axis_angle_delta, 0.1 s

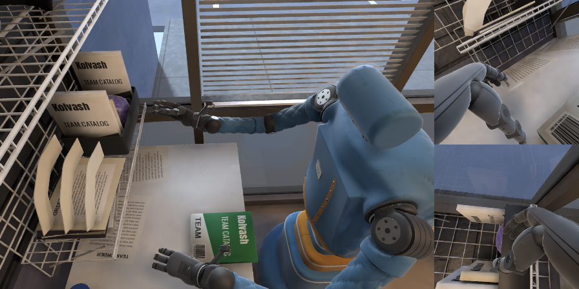R 726 -323 1060, 82 34 46, 50 -82 -27, 52, tips 17 12 124, 27 81 125, 6 81 125, -16 81 121. L 656 190 843, 27 -33 -91, -90 26 -36, 96, tips 17 13 122, 29 -106 123, 6 -107 125, -18 -107 121. Camera 534 515 1758, -3 -67 -74, -100 4 0

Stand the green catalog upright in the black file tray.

right position: -0.2 -0.1 0.0; rotation: -0.04 -1.00 0.01 0.4; gripper: 5.2; thumb: 0.0 0.0 0.0; index: 0.0 0.0 0.0; middle: 0.0 0.0 0.0; ring: 0.0 0.0 0.0
left position: 0.0 0.0 0.0; middle: 0.0 0.0 0.0
